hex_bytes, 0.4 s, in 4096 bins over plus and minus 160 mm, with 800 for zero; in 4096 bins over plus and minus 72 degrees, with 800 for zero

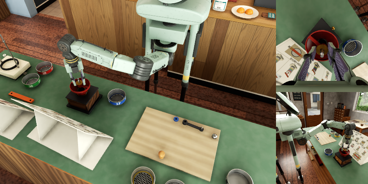R -341 841 858, 0 100 0, 94 0 35, 35. Base. Camera 1812, -2 74 68, 100 2 0

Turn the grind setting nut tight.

80D7FB800802803D55C0D800800800
